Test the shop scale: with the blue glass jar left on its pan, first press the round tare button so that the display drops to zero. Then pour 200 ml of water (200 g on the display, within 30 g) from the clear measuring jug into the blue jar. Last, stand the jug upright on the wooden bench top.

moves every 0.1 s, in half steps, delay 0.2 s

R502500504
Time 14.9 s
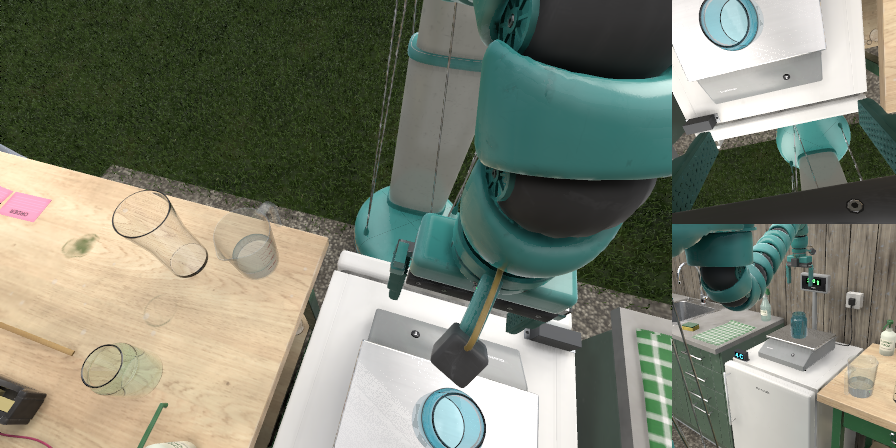C559 R524591277500600500405500531110e524529332

hold
R502502504499500502500
R502506501499500504500
R501512498498502506500
R501516496497502508500
R502520491496502509500
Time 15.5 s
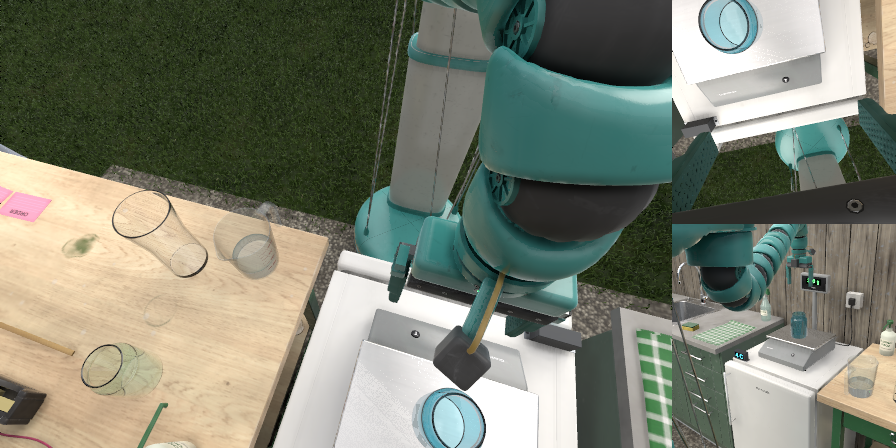C559 R524593276498600499405498531110e525531332

R501524488494504511500
R502528487492504511500
R505532484490504513500
R508536483489504512500
R512534481489504512500
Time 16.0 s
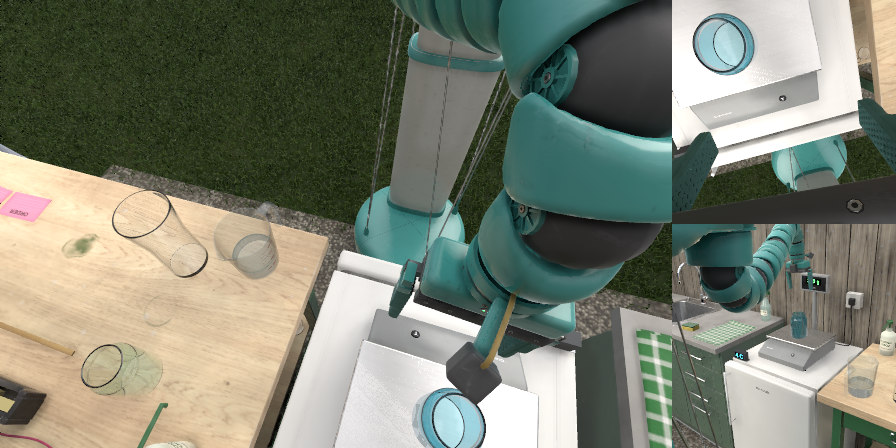C559 R524600272488599494407491535110e529542331

R516538482486504512500
R521542486486504512500e526556505
R524542485486504509500
R525540486482504507500
R532542491481504506500e526574519
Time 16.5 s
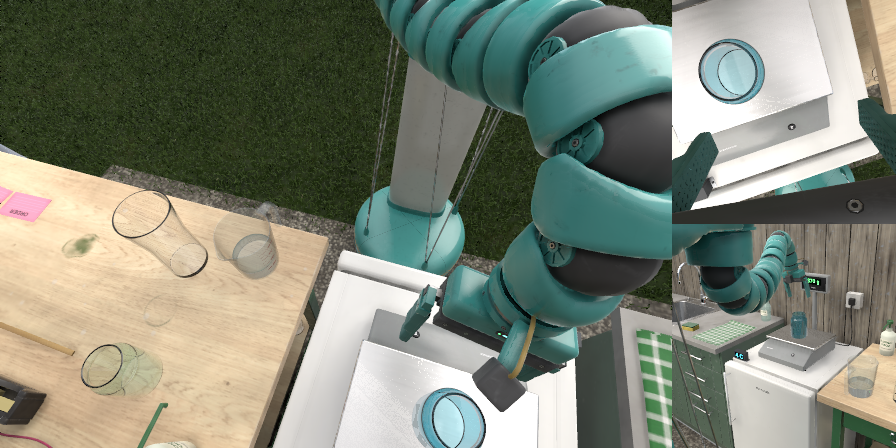C559 R527609268478596484409486539110e535553332

R536538495480506503500e526568519
R536538499483508500500e526560525
R536534502482508497500e526560529
R537534508481510496500e526562532
R533530512480512493500e525562536
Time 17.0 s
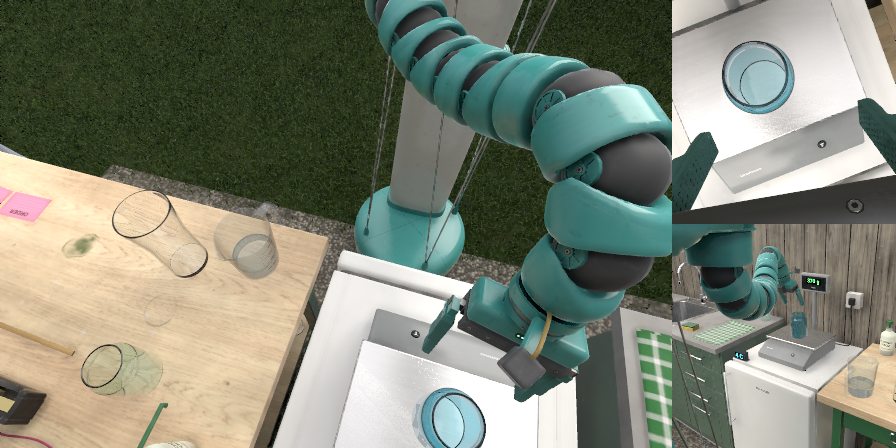C559 R537621266475592469412492547110e544574339

R531528516481512488500e521558536
R526526519482514487500e518552539
R520522523484516485500
R515522526486518485500
R511516526488520486500e517534538
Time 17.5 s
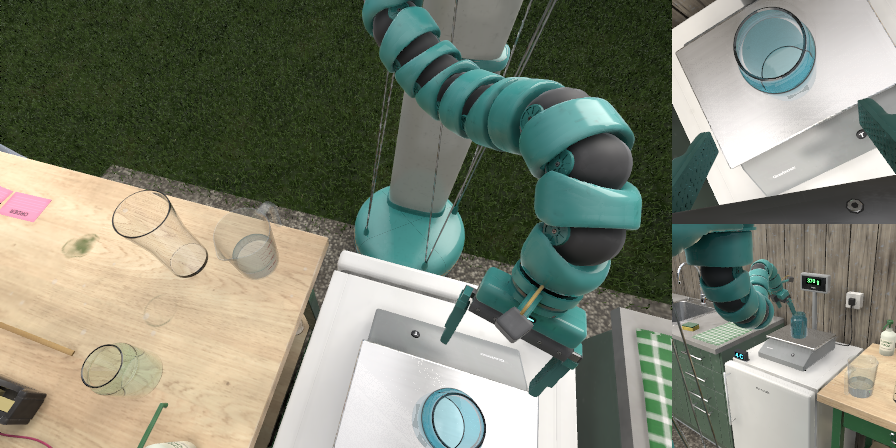C559 R544628269479588458418508557110e549587347

R504518528489520484500e511528536
R496514529489520484500e511528536
R492518531492522484500e509526532
R490514530494522485500e509522532
R486516529495520486500e506518529
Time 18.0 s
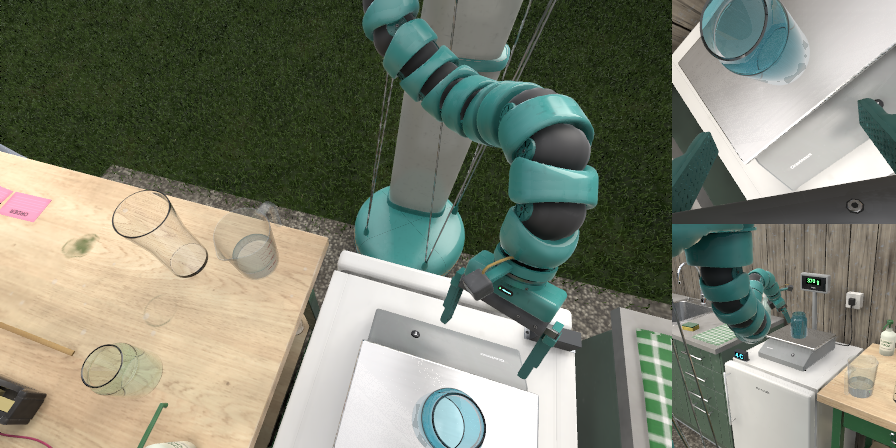C559 R545633276484586452432526569110e553597358

R487516528497518488500e506516529
R484510525496518489500e504512521
R485512524497516490500
R489512522499512492500
R490506517499510494500
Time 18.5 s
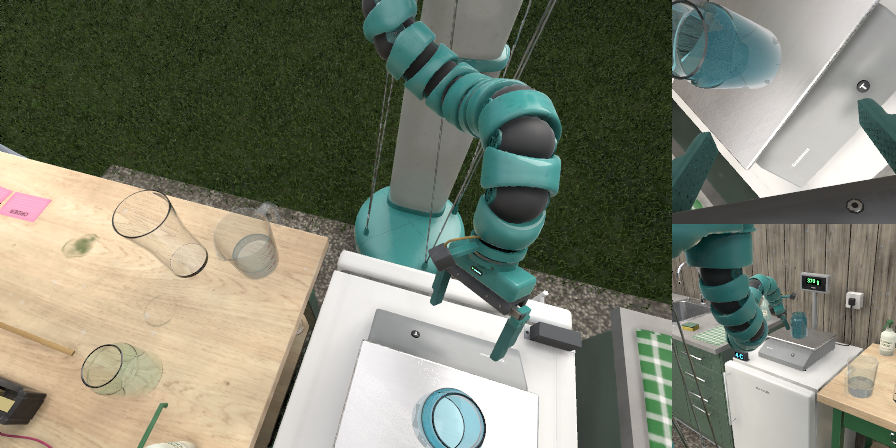C559 R540638284486586451451537579110e556603367

R490504513500508497500e499500512
R494502508500506497500
hold
hold
hold
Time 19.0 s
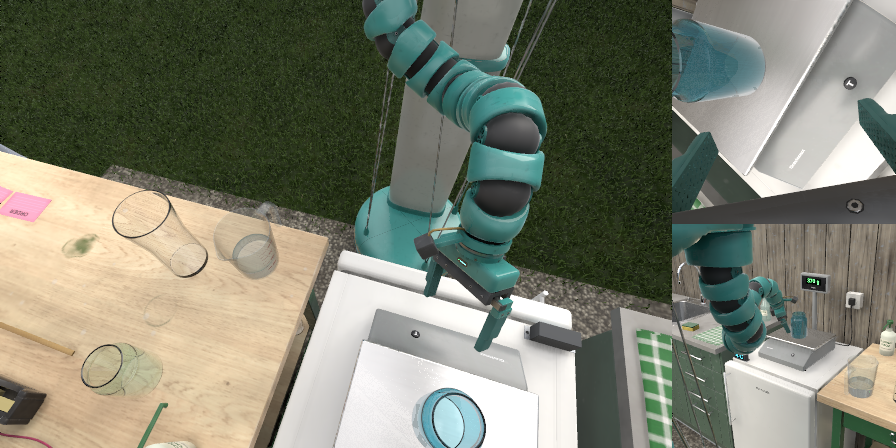C559 R538639287486586451458539582110e556603369

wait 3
R504498505
hold
R503498502
hold
hold
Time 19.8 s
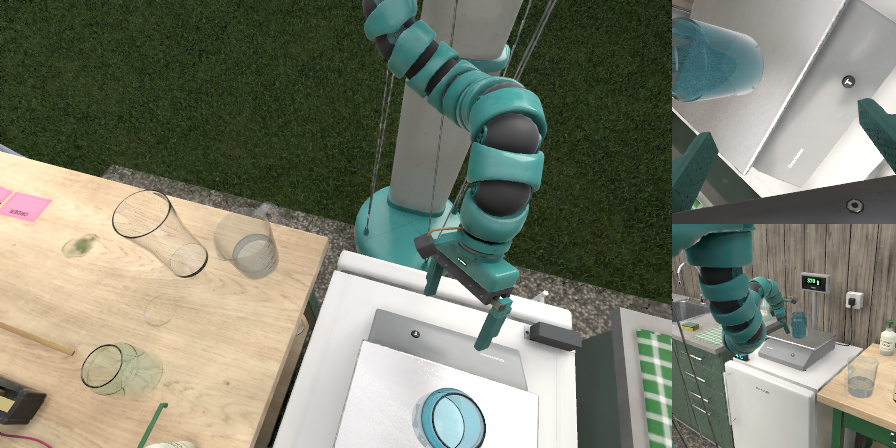C559 R538639287486586451458539582110e556603369

R499512504500500500460
R496526509500500500460
R492546511499500502460
R489560514
R486566515500500500460
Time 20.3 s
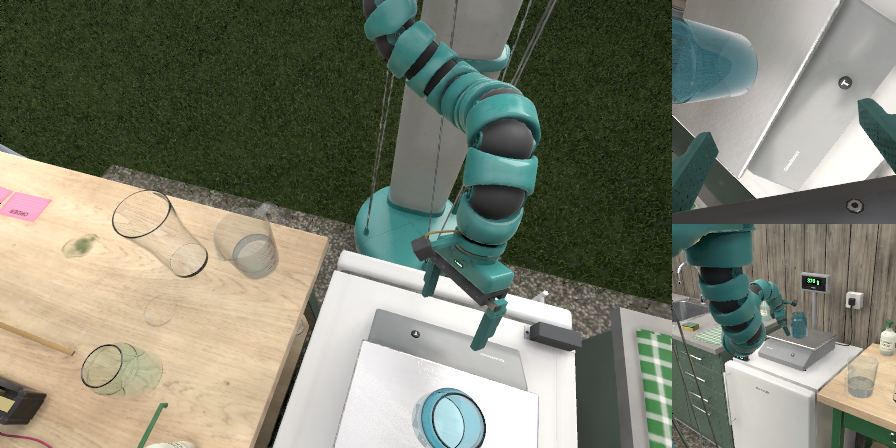C559 R537645288486586451457539582105e556607371

R485568516500500500460
R487570518500500500460
R488568516500500500460
R487560510500500500475
R490556507500500500500
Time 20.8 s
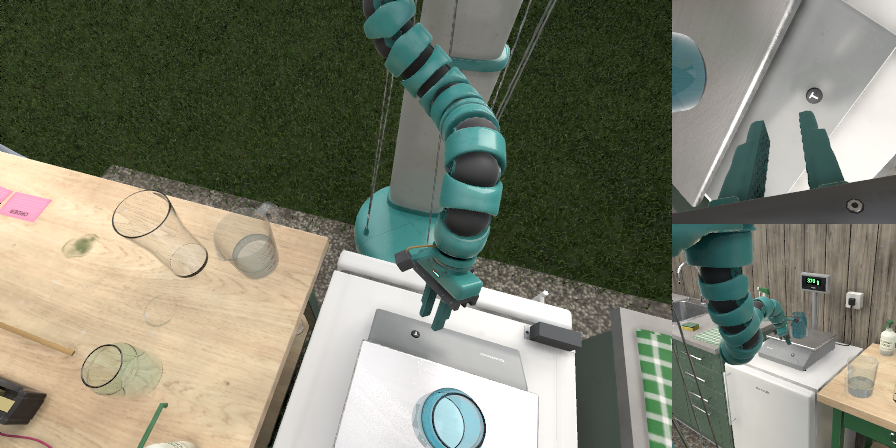C559 R533663292486586451457539582004e553619377

R493542502
R495530496
R498524493
R497522490
R496520489
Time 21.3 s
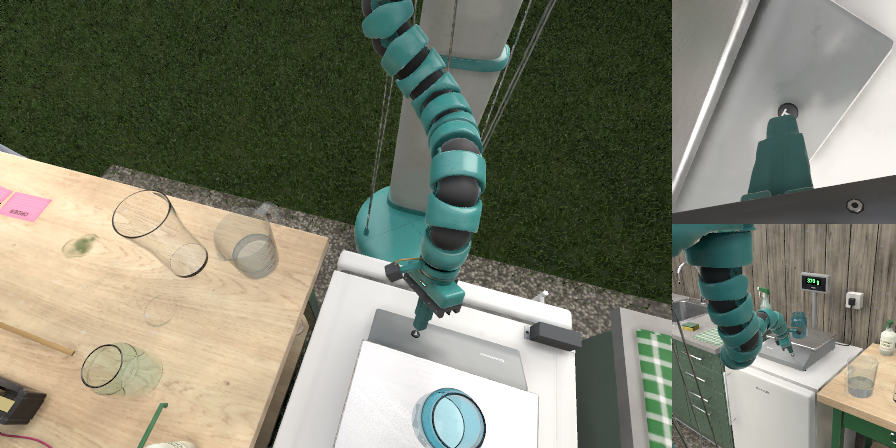C559 R531675292486586452457539582000e549625377

R497516490
R501510496
hold
hold
R506488509
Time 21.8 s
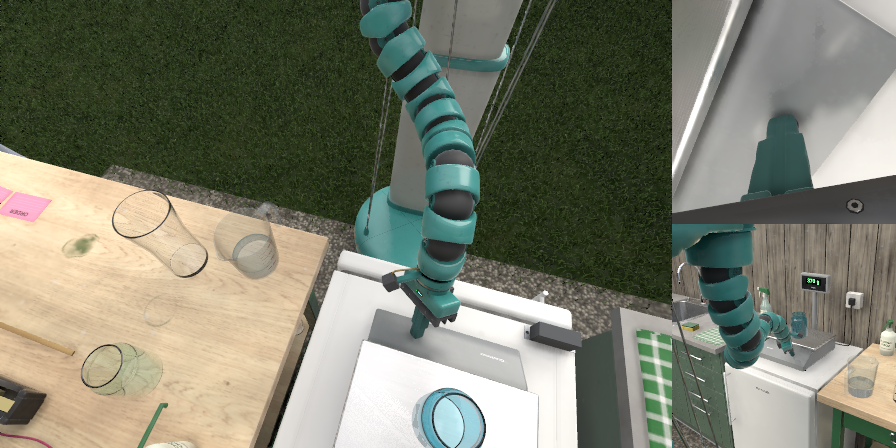C559 R530679289486586451457539582000e547626376

R506478515
R506480512
Re499506502
Re490516497
Re485520496
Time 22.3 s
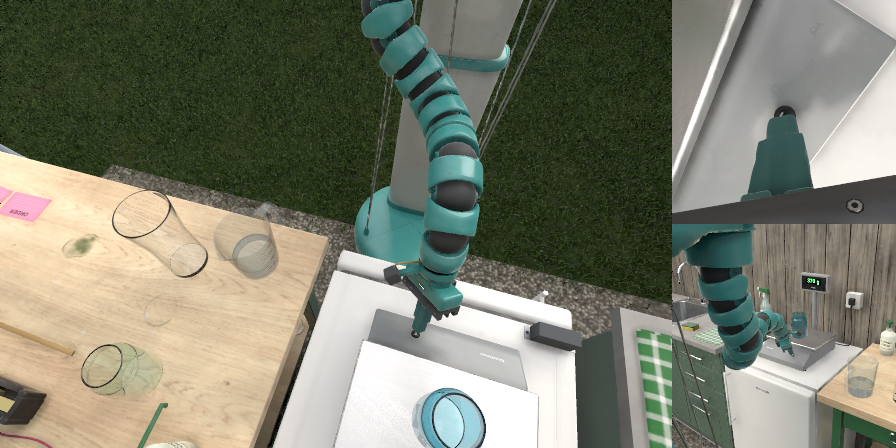C559 R531676292486586451457539582000e548626378

Re484520498
Re481518498
Re480516497
Re480514497
Re481512498
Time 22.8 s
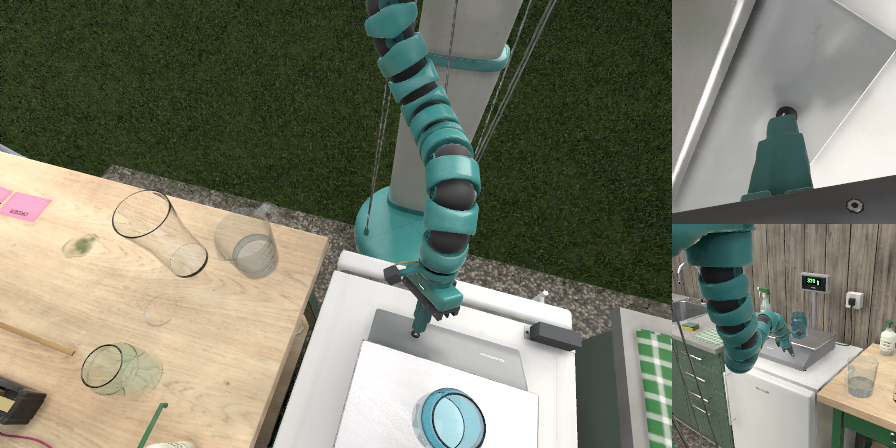C559 R531675291486586451457539582000e544631377

Re477512498
Re475510496
Re476506495
Re475504494
Re472504497
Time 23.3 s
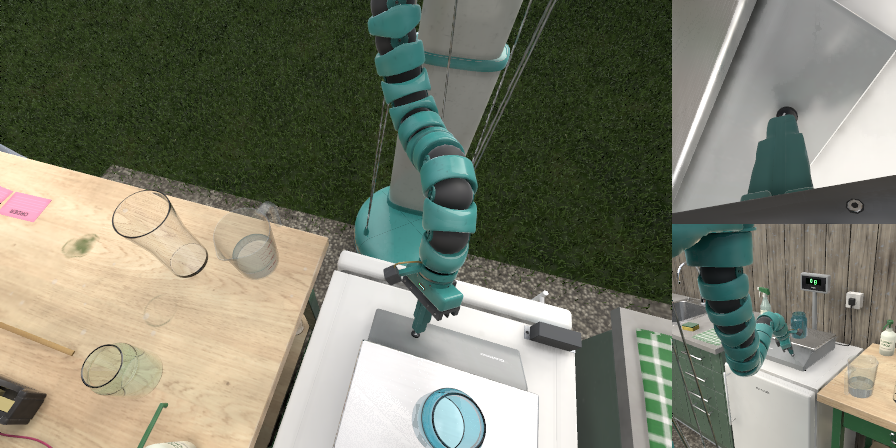C559 R531675291486586451457539582000e539633377

Re472502497
R501488508499500502540e478500503
R502460527498500503540e488496516
R497438548495498506540
R476438565492496517540
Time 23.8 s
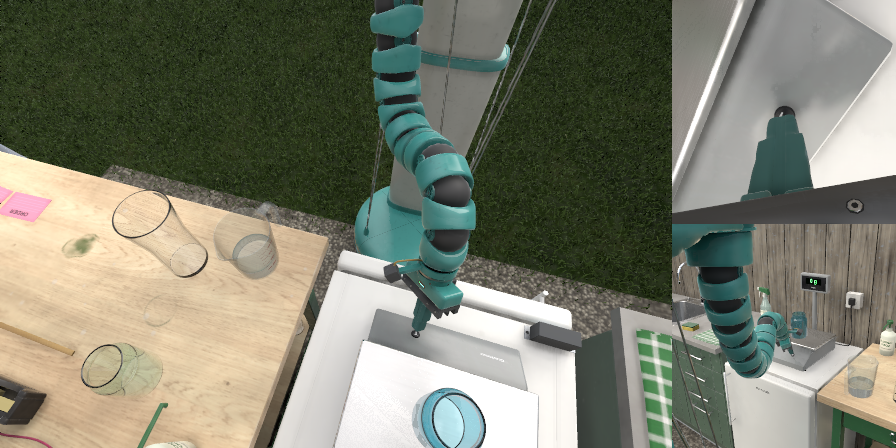C559 R531672294485586451457539581000e532634378

R456450569488494526540
R440472567486494532540
R433486562485492534526
R429492562484492535500
R426492562484494535500
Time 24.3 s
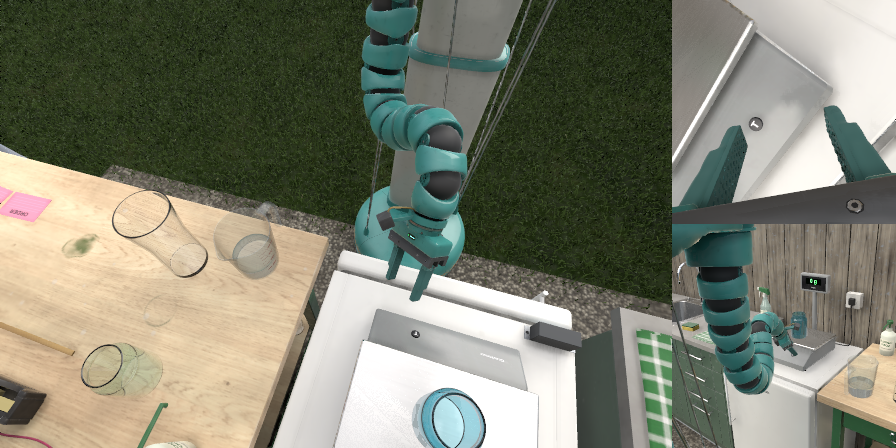C559 R519661311470575441444537574067e524639396

R426492565484494535500
R425490566482492534500e428516599
R422490571484492535500
R419490574484494535500
R419490574483494532500
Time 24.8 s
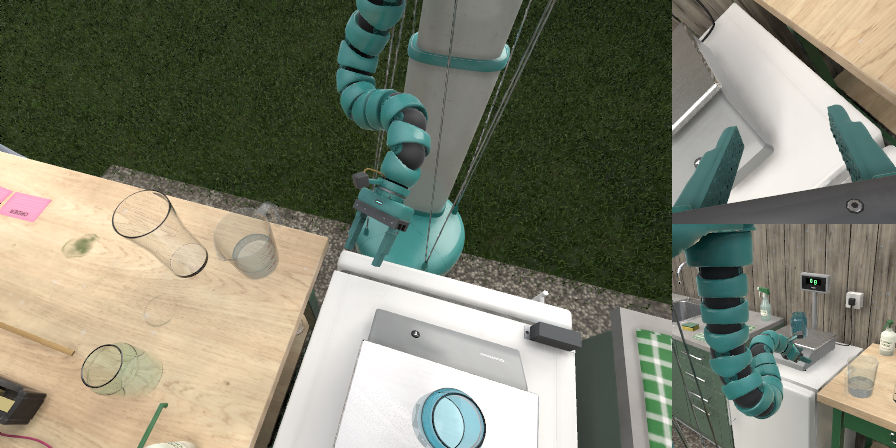C559 R501660327456555429430528565067e510644416

R419490574483492532500
R420490577483494532500
R420490577484494531500e477496620
R420490577486494529500e491494616
R422490574486494529500
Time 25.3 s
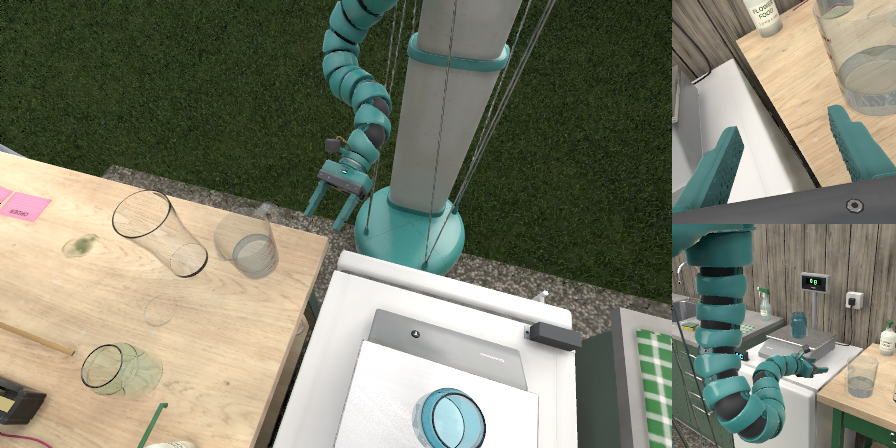C559 R478657348449528419418514556067e495644454

R430492570488494526500
R444492558489494522500
R458496543492496517500
R475500526496498509500
R489498512
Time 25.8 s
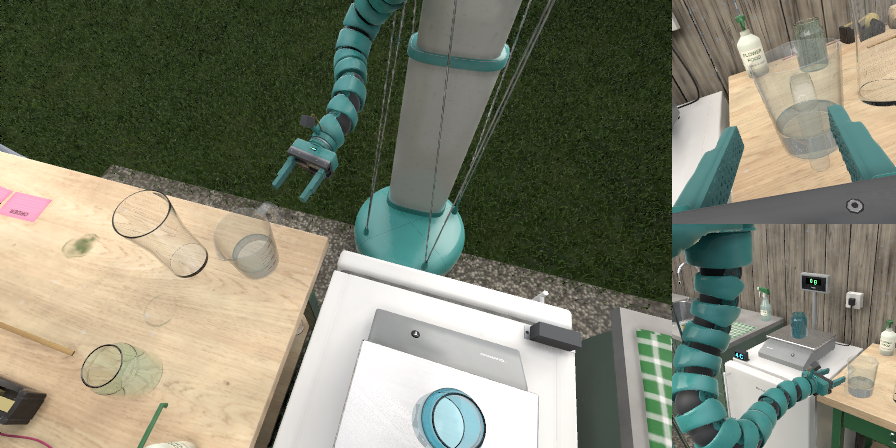C559 R461655365449509414414501551067e505647474

R496498502499500502500
hold
hold
hold
hold
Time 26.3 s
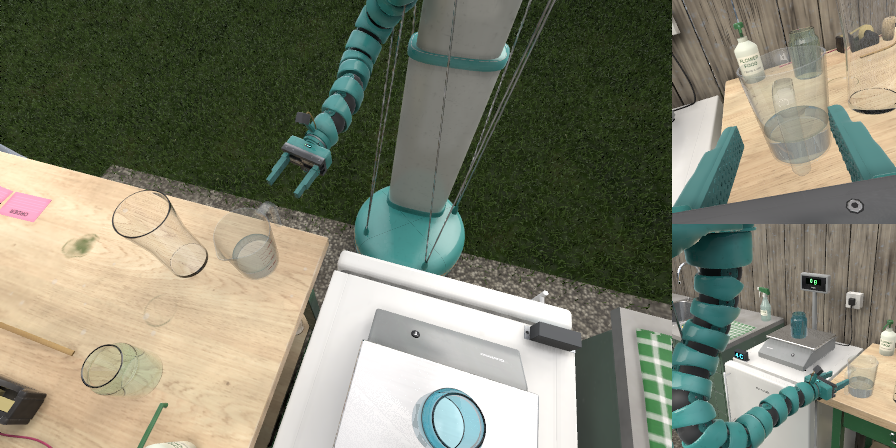C559 R460655366449507414414500551067e508648475

hold
R502500497
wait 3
Re489494504
hold
Re476488505
Re468482506
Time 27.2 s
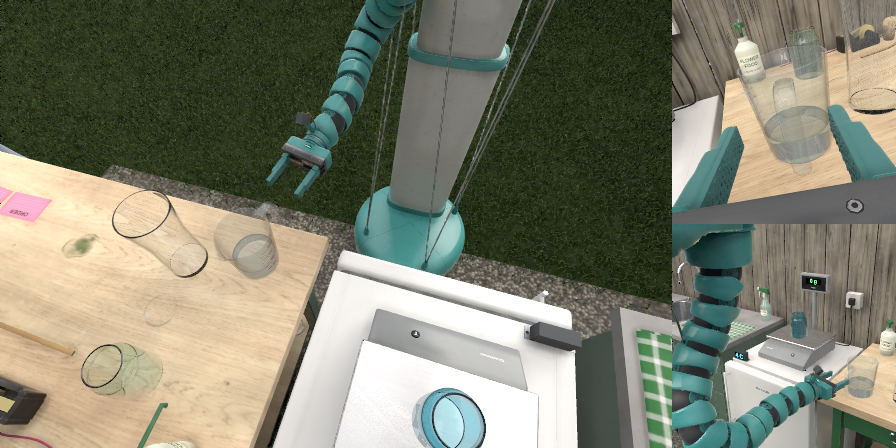C559 R460655366449507414414500551067e506647475

Re468480506
Re469480504
R502500501500500500483e466480502
R498498493499500502500e473492492
R490498483494502505500e489516482
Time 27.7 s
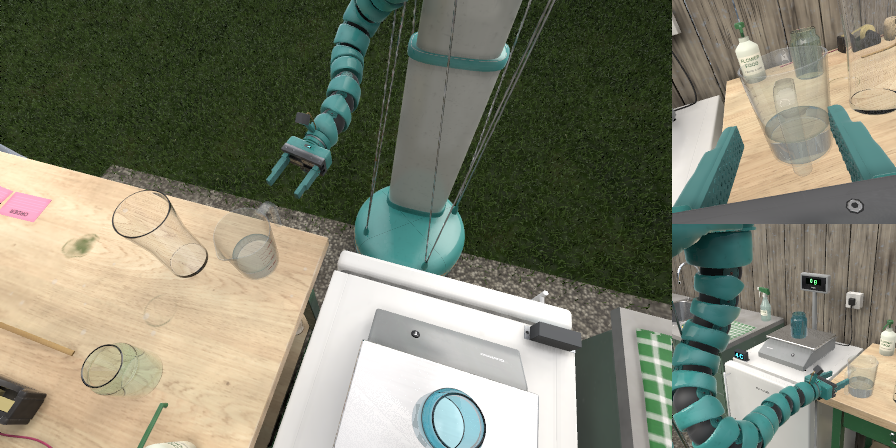C559 R459655366449507414414500551067e497642476

R480498467488502506500e495536466
R473500452486500509500e478536453
R476496449486500509500e467526448
R480498457490500507500e471516456
R485498464492500504500
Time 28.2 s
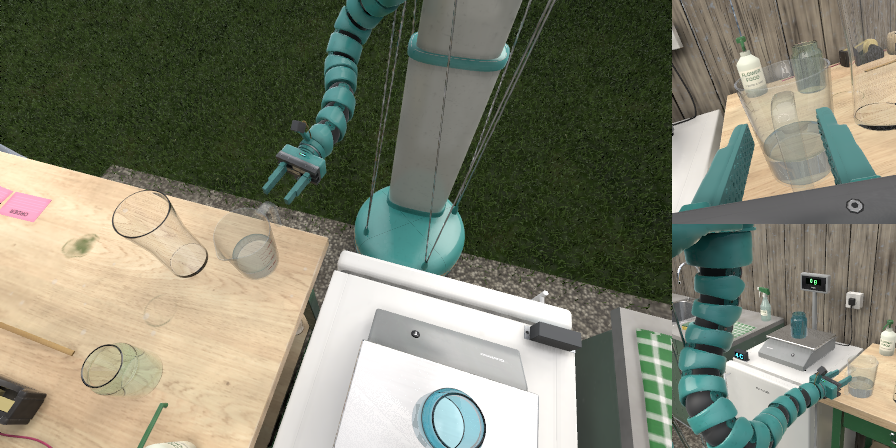C559 R454655358449496414414500551050e492649467

R483498470
R485498474
R487500478
R492500484
hold
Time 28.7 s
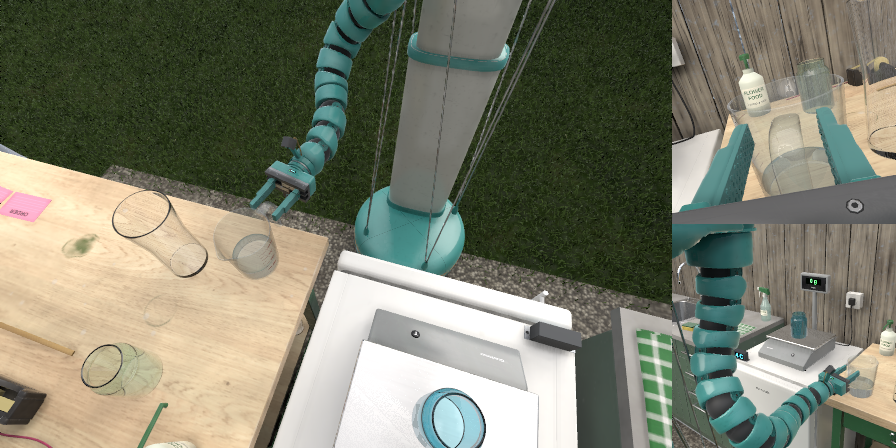C559 R449655349450490414414500551050e488651458

hold
R503498500500500500460
R503498500500500500460
R503498500499500502460
hold
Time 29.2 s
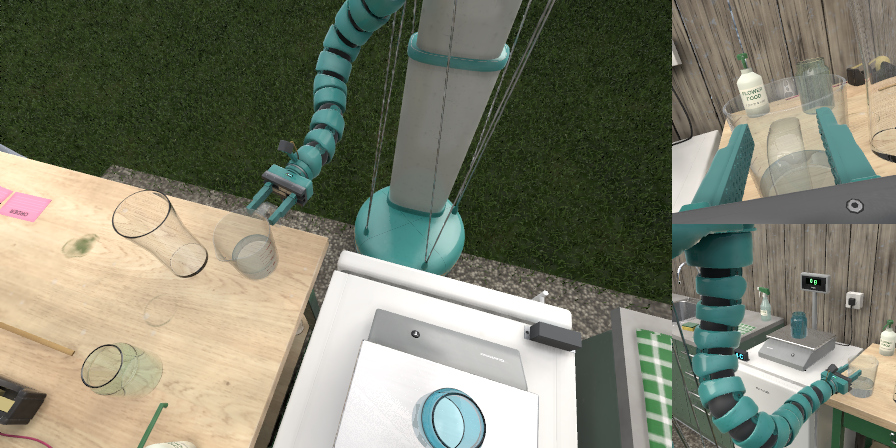C559 R449655348449491414414500551050e488651457

R503500500500500500460
R501500498500500500477
hold
hold
hold
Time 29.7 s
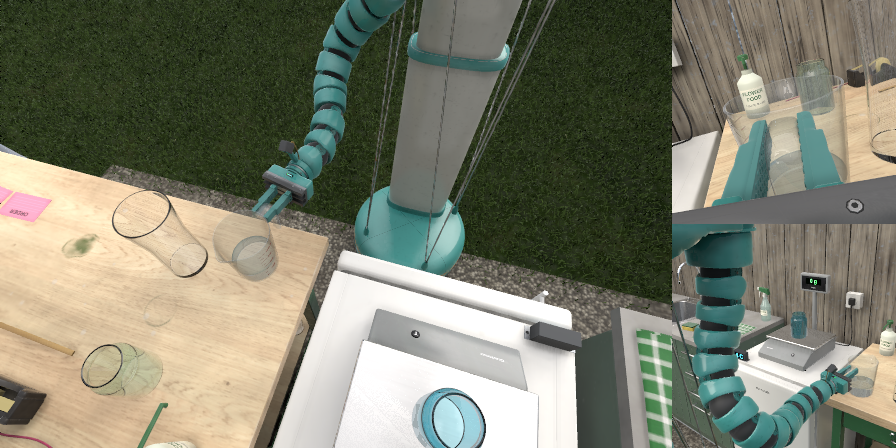C559 R449655348449490414414500551022e487651457

hold
R500484500
R503466500
R507440500
R514414498
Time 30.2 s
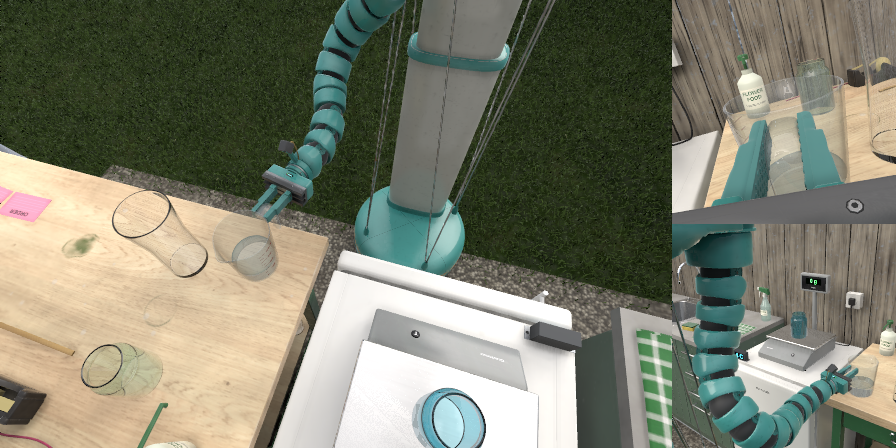C559 R448654348450492414414500551022e489650458

R529402492498500503500
R549402482499496502500e464432488
R569418472499494502500e480450473
R584434465499494502500e513488462
R592452461498494499500e526510452
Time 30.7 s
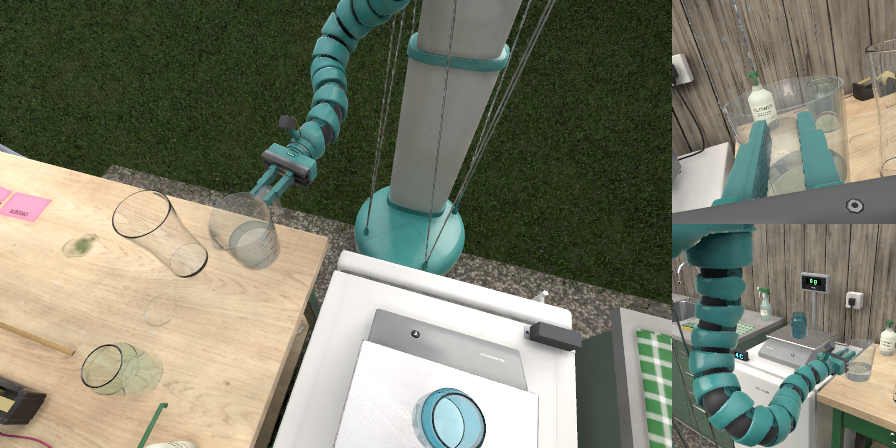C559 R456633345450495413413500550022e484636455

R600466457498492499500e516504445
R600480457500492500500e507496438
R601484458501492498500e510496433
R602484457501492498500e528510429
R602486457500492500500e535512426
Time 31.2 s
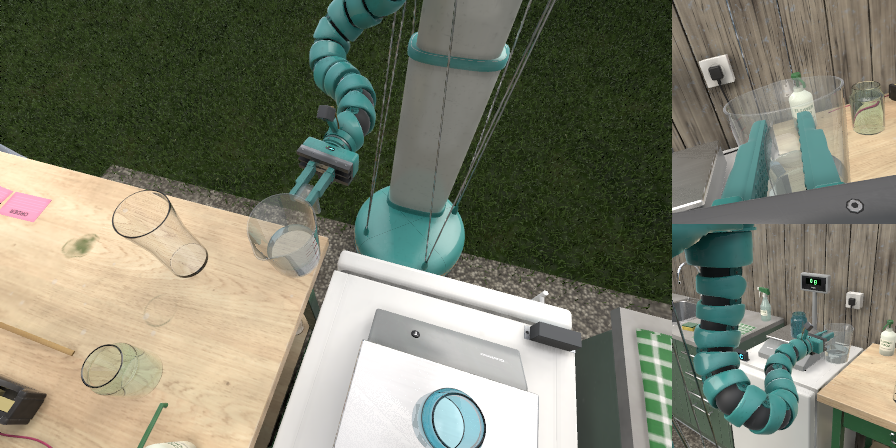C559 R481625334455498411411499545022e488635439

R604486458501492498500
R604484458501492498500
R603484460501492498500
R603486460501494498500
R601486458501492498500
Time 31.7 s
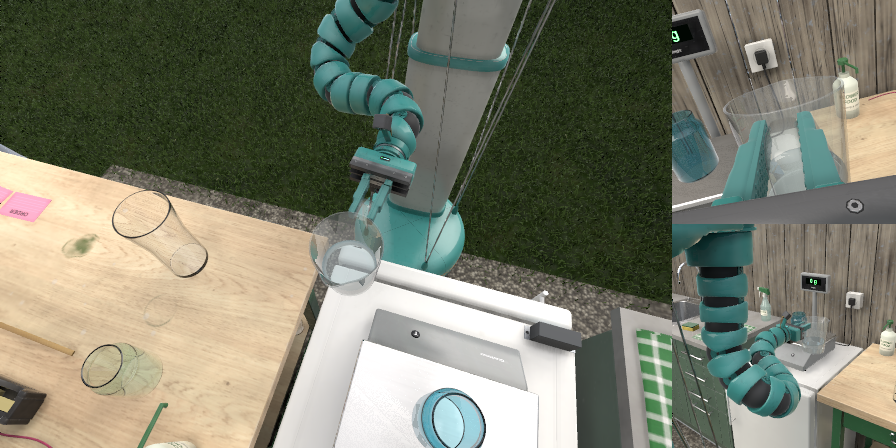C559 R505622324460501409409499540022e496636422

R601486458501492498500
R601486458504492498500e565484434
R599482454508494496500
R587478448515494494500
R576472442523494492500
